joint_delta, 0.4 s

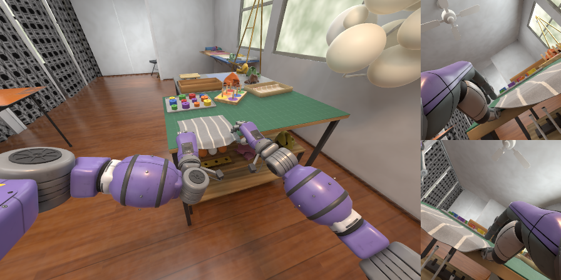R joints 69 32 -36 92 -163 11 -153, 709 -104 21, 73 36 -58, 52 26 81, 18, tips 15 28 124, 21 60 126, 4 61 126, -12 62 122. L joints 113 27 -108 105 -18 -98 109, 650 83 22, 78 20 -59, -57 -14 -81, 17, tips 15 -28 124, 21 -60 126, 4 -59 126, -12 -62 122. Torso joints 246. Base. Head 0 37. Camera 219 0 361, 80 0 -60, 0 -100 0

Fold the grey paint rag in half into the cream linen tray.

R491501504503497495499484t500507500i500490500m500491500r500492500 L493498498500494495502484t500492500i500510500m500510500r500508500 E500500
